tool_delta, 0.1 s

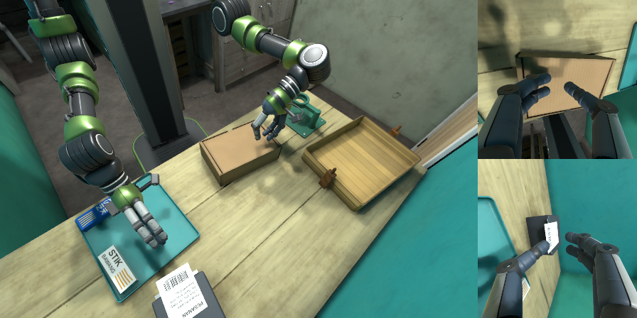R -155 510 132, 68 25 -69, 14 -97 -22, 24, tips 0 -21 145, 12 20 147, -12 20 147. L 98 509 442, -24 95 -19, -83 -30 -47, 20, tips 0 19 145, 12 -18 147, -12 -18 146. Base. Camera 1413, 4 82 57, 100 -5 0

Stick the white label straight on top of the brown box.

R491505507498500500499t500500500i500500500m500500500 L500500500500500500501t500500500i500500500m500500500 B500500500
